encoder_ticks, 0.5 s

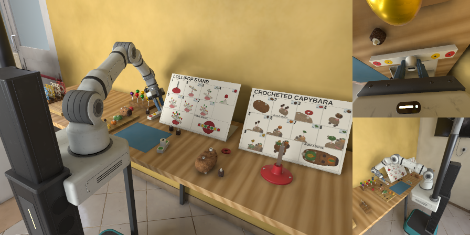R joints -17 67 60 -27 71 -48, 707 97 43, -11 -48 -87, 98 -22 0, 29. Torso joints 557. Base. Camera -457 -675 631, 79 45 -43, 49 -87 -1
1856,2809,2730,1743,2854,1506,29,557,0,0,2048

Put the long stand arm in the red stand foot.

1838,2742,2698,1881,3043,1740,0,558,0,0,2048
